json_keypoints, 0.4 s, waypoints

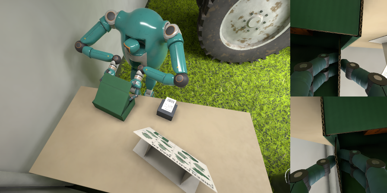R 442 -118 119, 90 -3 -44, 6 100 6, 2, tips 0 -11 145, 12 7 146, -12 8 145. L 452 114 123, 91 0 -41, -3 100 -6, 0, tips 0 9 145, 12 -6 147, -12 -5 145. Base. Camera 857 442 898, -50 -25 -83, -44 90 0
{"right": {"points": [334.0, -114.7, 171.9, 441.2, -128.8, 118.7, 442.4, -107.0, 119.9], "thumb": [0.0, -11.3, 145.4], "index": [11.5, 7.3, 146.2], "middle": [-11.5, 8.2, 145.3]}, "left": {"points": [342.7, 113.9, 172.4, 451.7, 124.1, 122.2, 452.3, 104.2, 123.4], "thumb": [0.0, 8.5, 144.6], "index": [11.5, -5.7, 146.6], "middle": [-11.5, -5.1, 145.0]}, "base": [0.0, 0.0, 0.000]}

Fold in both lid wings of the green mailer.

{"right": {"points": [326.5, -132.9, 226.6, 403.3, -178.3, 141.2, 409.1, -120.4, 135.7], "thumb": [0.0, -28.1, 145.1], "index": [11.5, 26.6, 146.2], "middle": [-11.5, 29.7, 146.2]}, "left": {"points": [343.1, 113.8, 171.3, 451.7, 124.2, 120.3, 452.3, 104.0, 121.4], "thumb": [0.0, -14.1, 131.2], "index": [11.5, 12.6, 136.6], "middle": [-11.5, 8.9, 138.8]}, "base": [-0.2, 0.0, 0.000]}
